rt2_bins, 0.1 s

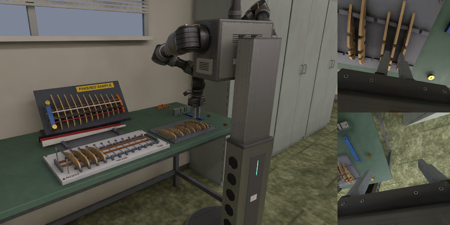R 493 -387 1139, 0 0 -100, 13 -99 0, 110. L 310 7 900, 0 0 -100, 14 -99 0, 21. Base. Camera -877 934 1383, 82 -50 -29, -52 -85 0

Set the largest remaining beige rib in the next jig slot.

0 128 128 128 128 128 128 0 127 128 122 128 128 128 206 128 128 128
